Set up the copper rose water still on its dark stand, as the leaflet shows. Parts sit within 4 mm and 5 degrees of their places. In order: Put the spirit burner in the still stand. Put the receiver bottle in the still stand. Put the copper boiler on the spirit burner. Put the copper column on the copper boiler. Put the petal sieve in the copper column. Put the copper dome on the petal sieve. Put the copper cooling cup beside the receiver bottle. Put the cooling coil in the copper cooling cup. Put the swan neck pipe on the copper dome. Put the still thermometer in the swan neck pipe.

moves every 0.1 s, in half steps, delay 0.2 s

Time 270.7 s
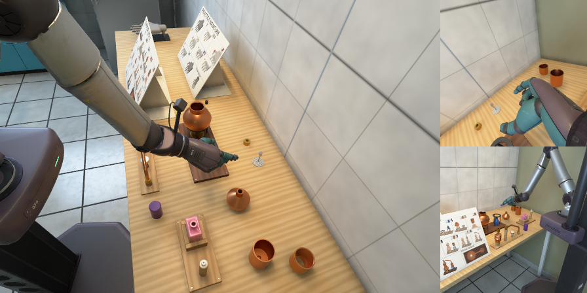C550 R513637361551560562577501436050t515502625i515591626m507544574r490540565l479539560e442528320

R572502375500510500500
R572506375500510500500
R570514376500510500500
R570522376500510500500
R569530379500512500500
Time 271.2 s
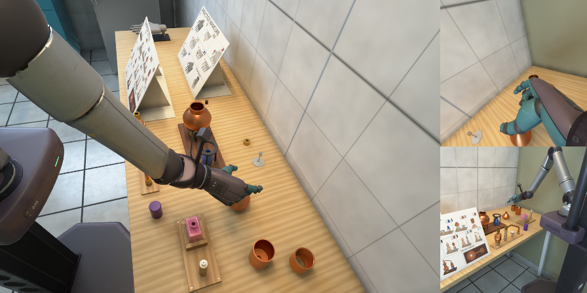C550 R528638337555559559573501431050t515502625i515591626m507544574r490540566l479539560e444531307

R570538380499512498500
R568546384499512498500
R567558387499510498500
R564564390500510500500
R559570397500510500500
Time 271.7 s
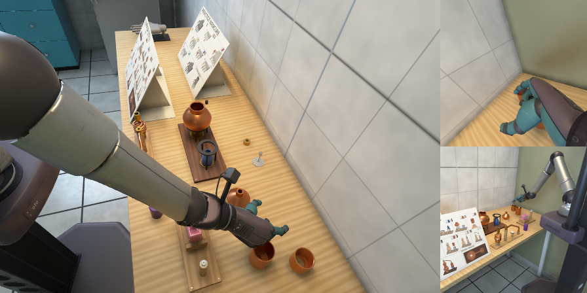C550 R543644313559559555567501426050t515502625i515591626m507544574r490540566l479539560e449540294

R554570406500510500500
R542562423499508498500
R532548442499506498500
R516528465
hold
